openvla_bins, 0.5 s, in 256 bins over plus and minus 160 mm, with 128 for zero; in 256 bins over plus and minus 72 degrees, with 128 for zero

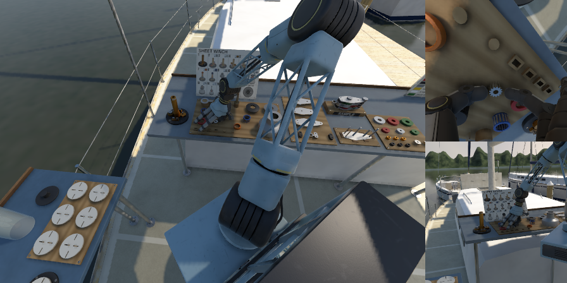R 19 -120 1051, -23 53 81, -85 30 -44, 30, tips 0 -28 157, 30 124 157, 0 26 160, -30 125 157. Base. Camera 770, 0 -61 -79

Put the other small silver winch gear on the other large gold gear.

128 129 130 128 128 128 38 128 132 128 128 128 128 128 125 128 128 128 128 128 128 128
